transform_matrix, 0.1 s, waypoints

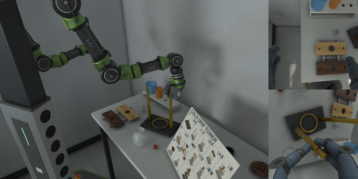R 414 -549 976, 14 40 -91, 29 86 42, 6, tips 0 -12 145, 12 10 146, -12 12 146. L 523 -58 998, 28 -29 -91, -59 -80 7, 126, tips 0 75 145, 12 -74 147, -12 -74 147. Base. Camera -689 -975 1690, 75 45 -48, 47 -88 -10
right matrix: -0.946 0.291 0.140 0.414 0.323 0.859 0.396 -0.549 -0.005 0.420 -0.907 0.976; gripper: 0.006; thumb: 0.000 -0.012 0.145; index: 0.012 0.010 0.146; middle: -0.012 0.012 0.146
left matrix: 0.754 -0.593 0.284 0.523 -0.522 -0.803 -0.288 -0.058 0.399 0.069 -0.915 0.998; gripper: 0.126; thumb: 0.000 0.075 0.145; index: 0.012 -0.074 0.147; middle: -0.012 -0.074 0.147
base: 0.000 0.000 0.000

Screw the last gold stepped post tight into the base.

right matrix: -0.718 0.631 0.294 0.412 0.696 0.652 0.301 -0.546 -0.002 0.421 -0.907 0.977; gripper: 0.000; thumb: 0.000 0.001 0.140; index: 0.012 0.003 0.143; middle: -0.012 0.002 0.142
left matrix: 0.754 -0.592 0.285 0.524 -0.521 -0.803 -0.290 -0.057 0.400 0.070 -0.914 0.998
